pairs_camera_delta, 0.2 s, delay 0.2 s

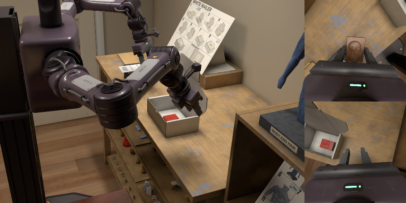R 146 29 1326, 42 55 72, 67 35 -66, 34. L -21 -166 1782, 24 91 35, -46 42 -78, 55. Base. Camera 829, 1 -88 -48

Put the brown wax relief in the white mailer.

R: position x=+0 y=+0 z=+0 | L: position x=+31 y=+62 z=-116 rotation rx=-0.5 ry=+22.9 rz=+12.5 grip=-3 | base forward=+0 left=+0 turn_left=+0.0
